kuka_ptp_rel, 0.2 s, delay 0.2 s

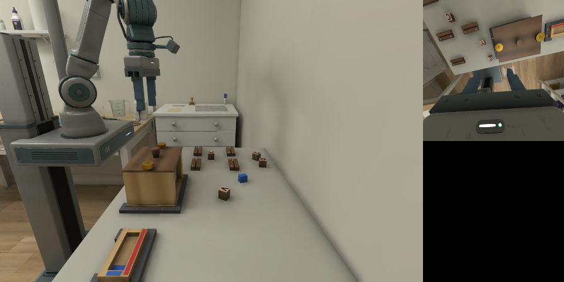R joints -37 20 -82 119 23 61 132, 380 -206 226, 0 1 -100, -14 -99 -1, 59. Torso joints 529. Base. Camera 564 -781 316, -1 95 -32, 100 1 1

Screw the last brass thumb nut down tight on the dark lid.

END
